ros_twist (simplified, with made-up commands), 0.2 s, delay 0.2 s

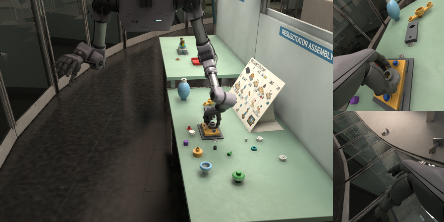R 450 -344 473, 69 -31 -65, 71 12 69, 96, tips 15 -12 123, 26 105 124, 5 106 125, -16 106 122, -40 102 103. L 159 351 54, 0 0 -100, 75 66 0, 46, tips 15 -15 124, 23 -76 126, 5 -76 125, -12 -43 56, -28 -40 51. Base. Camera 1662 25 916, -89 4 -45, 5 100 -2

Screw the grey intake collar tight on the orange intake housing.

right_twist: {linear: {x: 0.000, y: 0.000, z: 0.000}, angular: {x: 0.00, y: 0.00, z: 0.00}}
right_gripper: {position: 0.096}
right_thumb: {thumb_x: 0.000, thumb_y: 0.000, thumb_z: 0.000}
right_index: {index_x: 0.000, index_y: 0.000, index_z: 0.000}
right_middle: {middle_x: 0.000, middle_y: 0.000, middle_z: 0.000}
right_ring: {ring_x: 0.000, ring_y: 0.000, ring_z: 0.000}
right_little: {little_x: 0.000, little_y: 0.000, little_z: 0.000}
left_twist: {linear: {x: 0.002, y: -0.001, z: -0.004}, angular: {x: -0.01, y: -0.01, z: -1.11}}
left_gripper: {position: 0.031}
left_thumb: {thumb_x: 0.000, thumb_y: 0.000, thumb_z: 0.000}
left_index: {index_x: 0.000, index_y: 0.000, index_z: 0.000}
left_middle: {middle_x: 0.000, middle_y: 0.000, middle_z: 0.000}
left_ring: {ring_x: 0.000, ring_y: 0.000, ring_z: 0.000}
left_little: {little_x: 0.000, little_y: 0.000, little_z: 0.000}
cmd_vel: {linear: {x: 0.000, y: 0.000}, angular: {z: 0.00}}
